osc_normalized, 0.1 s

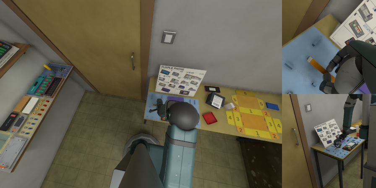R 37 527 33, -1 0 -100, 0 100 0, 0, tips 17 34 107, 19 54 108, 6 43 71. Base. Head 100 66. Camera -71 232 908, -7 40 -91, 98 18 0

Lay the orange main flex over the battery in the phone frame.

[0.004, -0.045, 0.011, 0.000, 0.000, 0.000, 1.00, 0.000, 0.000, 0.000, 0.000, 0.000, 0.000, 0.000, 0.000, 0.000, 0.000, 0.000, 0.000, 0.000, 0.000]
